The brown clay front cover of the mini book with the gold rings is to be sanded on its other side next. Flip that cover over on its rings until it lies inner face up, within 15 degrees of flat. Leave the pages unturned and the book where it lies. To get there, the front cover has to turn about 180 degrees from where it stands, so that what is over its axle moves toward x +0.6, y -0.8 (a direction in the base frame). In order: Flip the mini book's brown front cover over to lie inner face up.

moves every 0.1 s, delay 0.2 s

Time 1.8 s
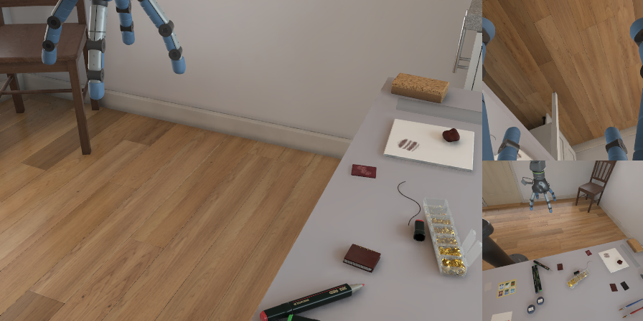C531 R456567425496600505505496600150t500414647i586500647m500586647r414500647e388502364

hold
R503501498499498499500t500506500i494500500m500494500r506500500
R507503496498495498500t500512500i489500500m500489500r511500500
R513505493497491496500t500511500i489500500m500489500r511500500
R519507490495486495500t500509499i490500499m500490499r510500499
R524509487494483493500t500506500i489500500m500489500r511500500
R527511485493480492500t500505500i489500500m500489500r511500500
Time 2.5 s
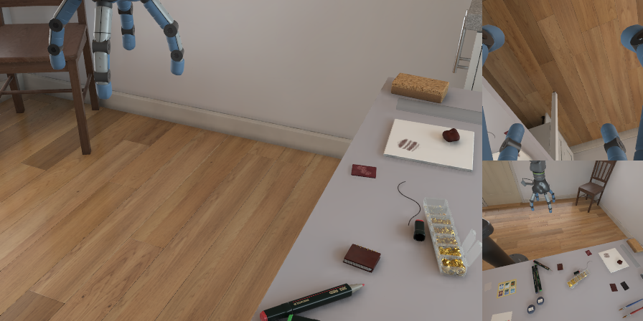C531 R458568424497600503500497600135t500425647i576500647m500576647r424500647e388503364

R528512484492479491500t500505500i488500500m500488500r512500500
R529513484492478491500t500507500i489500500m500489500r511500500
R529513485492478491500t500508500i489500500m500489500r511500500
R529513485492478491500t500508500i488500500m500488500r512500500e498510508
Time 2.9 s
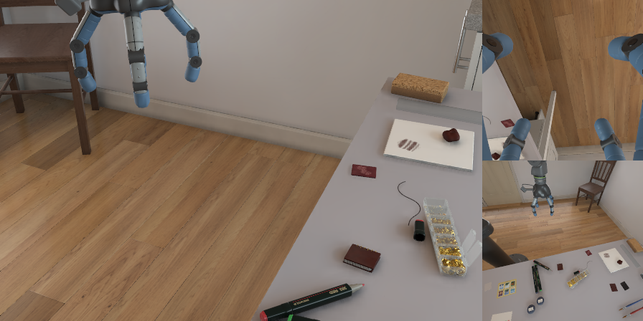C531 R467572418506600495479506598115t500432647i563500647m500563647r437500647e390505366

R529513486492479491500t500508500i488500500m500488500r512500500e496512509
R528513486492479491500t500509500i488500500m500488500r512500500e494513510
R529513486492479491500t500509500i494500500m500494500r506500500e493514510
R528514486492478491500t500510500i495500500m500495500r505500500e493513509
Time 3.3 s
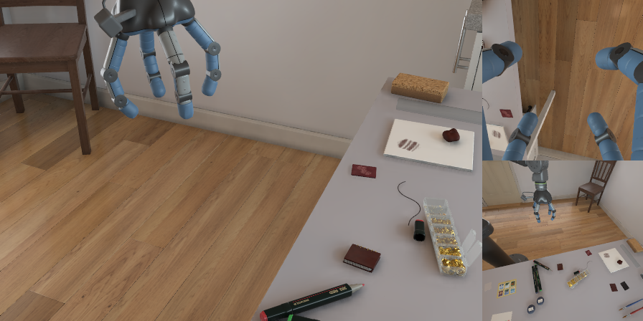C531 R477576413518598489456518588092t500441647i550500647m500550647r450500647e390507368

R528514486492478491500t500512500i496500500m500496500r504500500e492514509
R528514487492478491500t500501499i497500499m500497499r503500499e492514509
R528514488492478490500t500510497i482500495m500482495r518500495
R528515488492479490500t500503500i498500500m500498500r502500500
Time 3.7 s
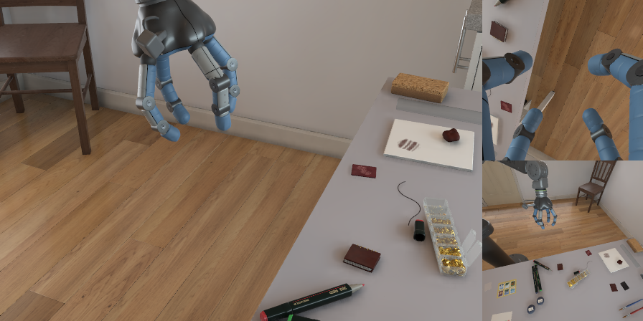C531 R488581407532594486437532570070t500455647i542500647m500542647r458500647e388513372

R528515488492479491500e495512507
R528515488492479491500t500503500i500500501m500500501r500500501e497511507
R528515488492478491500t500501501i504500501m500504501r496500501
R528515489492478491500t500501500
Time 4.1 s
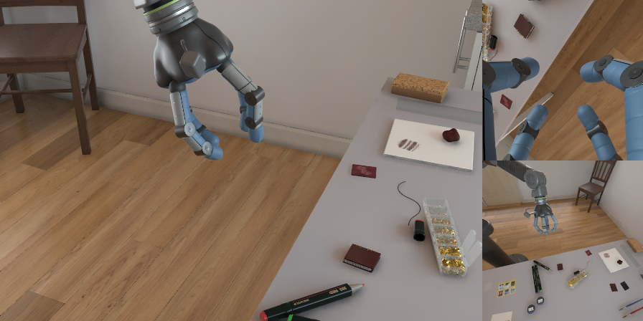C531 R496585404543589487427544552060t500459646i536500646m500536646r464500646e387515374

R528516489492478491500
R528516490492478491500
R527516490492478491500
R527516491493478491500
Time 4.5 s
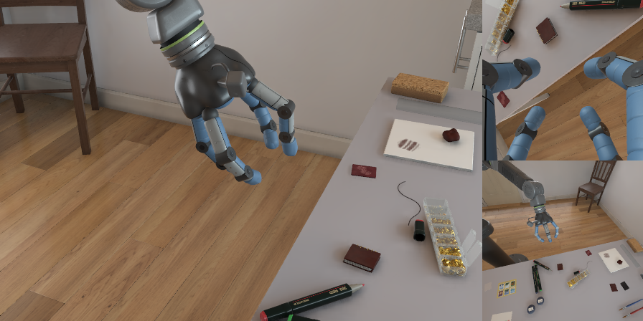C531 R507591399556582492421556525062t500461646i539500647m500539647r461500647e389517375

R527516491493478491500
R527517491493478491500e524490494
R527517491492479491500e529488491
R527516492493480491500
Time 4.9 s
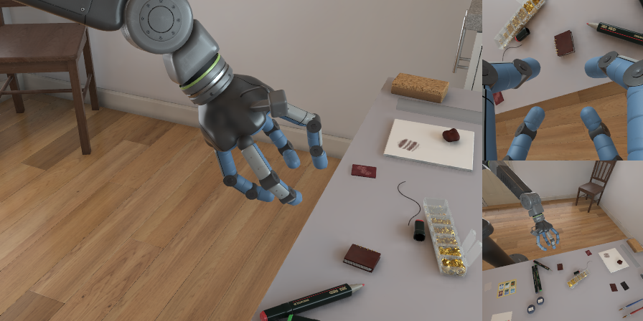C531 R517596396565576500424565499063t500461646i539500647m500539647r461500647e395513373

R524515493493481492500
R521513494494483493500
R517511496495486494500
R514508497496489495500
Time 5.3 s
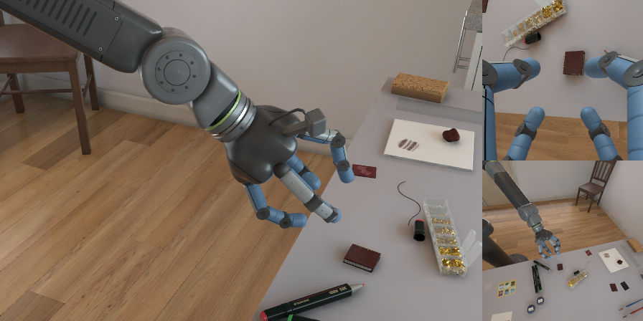C531 R525601394570571508432570479063t500461646i539500647m500539647r461500647e404510370

R509505498498492497500
hold
hold
hold
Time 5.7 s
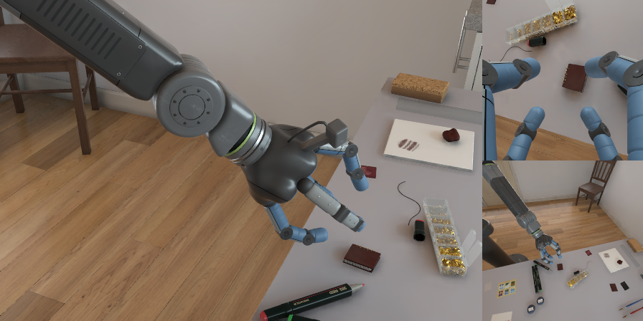C531 R530604393573567515440573466063t500461646i539500647m500539647r461500647e415506364

hold
R504506499500500501500t500503500i496500500m500496500r504500500
R508512498500501502500t500508500i491500500m500491500r509500500
R512518496500501504500t500511500i488500500m500488500r512500500
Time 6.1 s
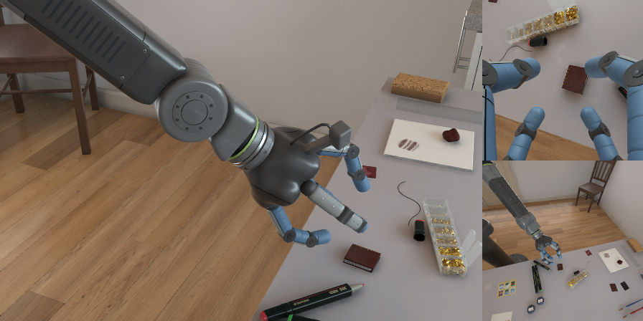C531 R530604393573567516441573465063t500461646i539500647m500539647r461500647e416505362

R513521496500501505500t500511501i489500500m500489500r511500500
R514521495500500505500t500508498i487500496m500487496r513500496
R513522496500500505500t500501500i498500500m500498500r502500500
R512520496500500504500t500504498i495500498m500495498r505500498
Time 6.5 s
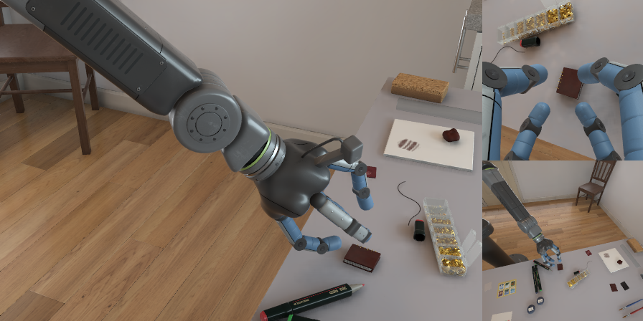C531 R533609392571569515438571466042t500471647i529500647m500529647r471500647e422507362

R511518497500501504500t500515494i481500491m500481491r519500491
R508515498t500500501i501500501m500501501r499500501
R507512498500500502500t500502499i495500498m500495498r505500498
R504509499t500492504i511500505m500511505r489500505
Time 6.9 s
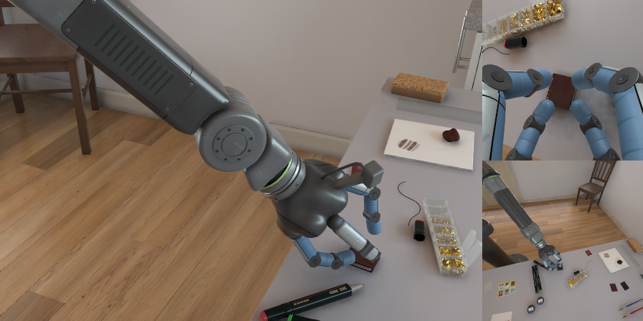C531 R538617390567573515434567466017t500482643i515500642m500515642r485500642e430511361

R503507499500500501500
R501504500
hold
Rm500503501
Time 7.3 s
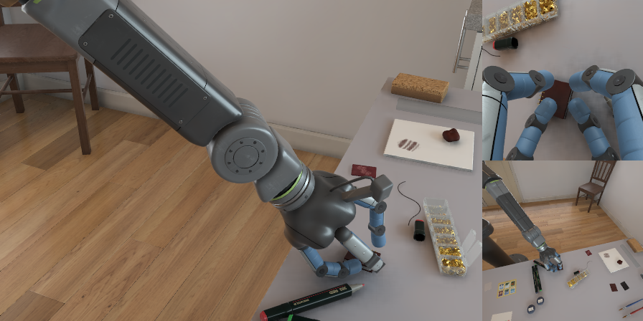C531 R539620390566574515433566466029t500476646i522500645m500522645r478500645e432512361

Rm500504501
hold
Rm500505502
R501501501
R503499505m500505502
R504497507m500505502
R505496507m499505501
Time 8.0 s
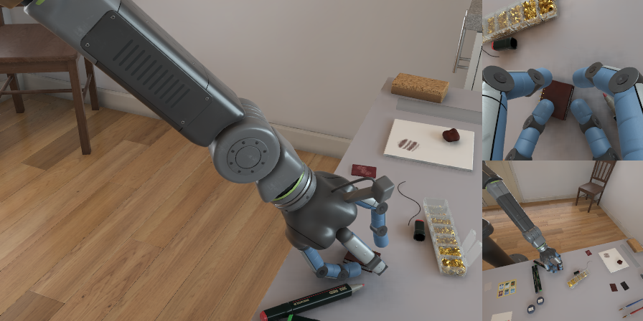C531 R539620390565574515433566466032t500475647i524500646m500523646r476500646e432513361

R503496505
R502496502m499500500
R501496501m500497499
R501495501
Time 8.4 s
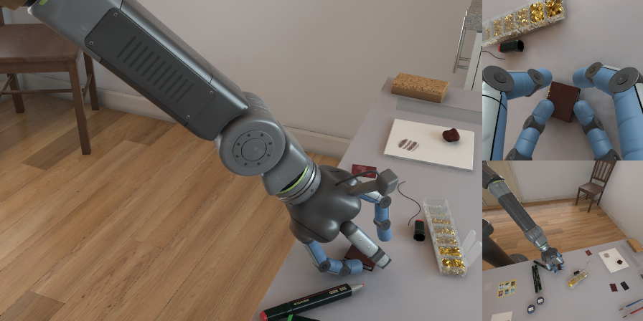C531 R540619392565574515433566466037t500475647i524500646m500528648r476500646e432514362

R501494502
R501493502
R501492503
R502492504
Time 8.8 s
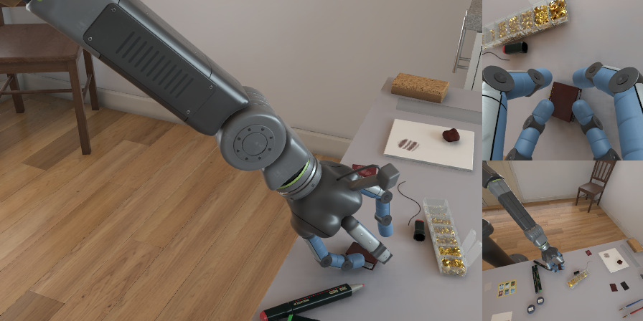C531 R541617392565574515433566466035t500475647i524500646m500526647r476500646e431514362

R503491505
R503491506
R502493505
hold
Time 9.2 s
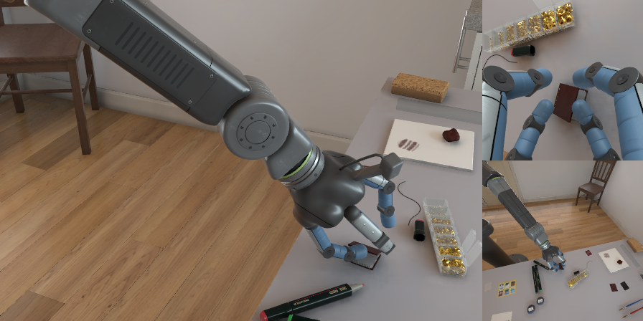C531 R542614394565574515433566466035t500475647i524500646m500526647r476500646e430513363

hold
hold
hold
hold
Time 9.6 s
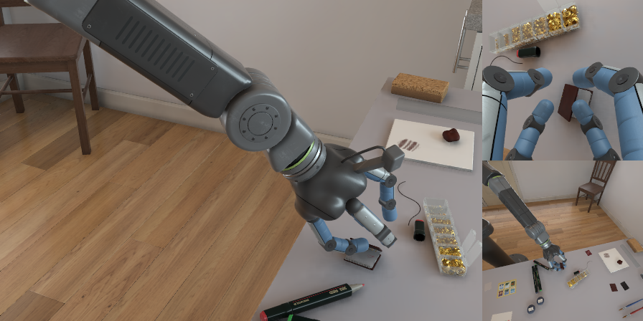C531 R542613395565574515433566466035t500475647i524500646m500525647r476500646e429514363

R502498502
R503496505
R503495508499498498500
R502496509497496495500e494505507
R501497508496494493500e493505507
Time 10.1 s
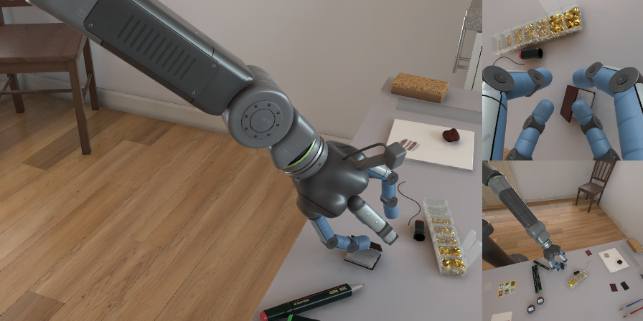C531 R543612395565574515433566466035t500475647i524500646m500525647r476500646e429514364

R501499507495494493500e493507508
R504506505490494495500e490519517
R505512507484494498500
R506514508479494500500
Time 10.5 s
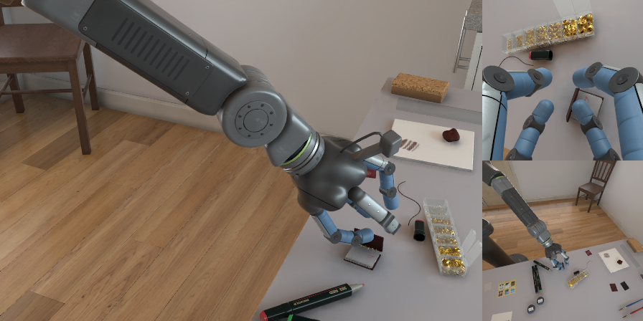C531 R544612398570570515441568457034t500475647i524500646m500525647r476500646e427517367

R505513510476494501500e484553531
R504510512476494501500e488553525
R504507513476495501500e492553520
R505505514476495501500e498551514
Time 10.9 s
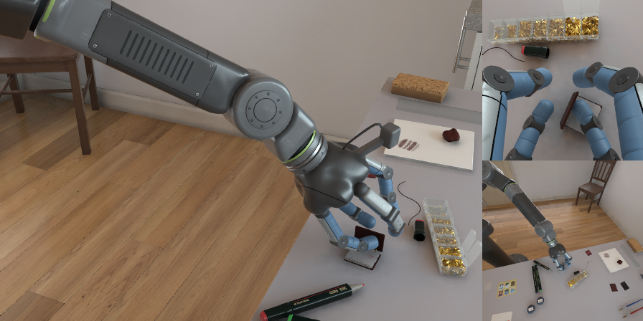C531 R545616400568573503443556440034t500475647i524500646m500525647r476500646e423528375

R505505514476494501500e504550509
R503505514476494501500e507547504
R501505512477494501500e510542501
R499505511484496501500e508532499
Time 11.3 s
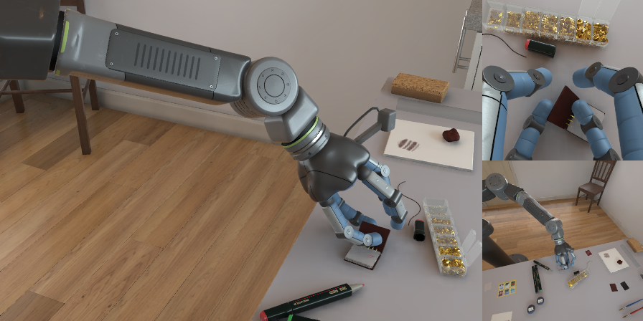C531 R547617404567573487447536423034t500475647i524500646m500525647r476500646e422545380

R499503510e506521499
R499500509497499500500e504510499
R499497507
R499497504
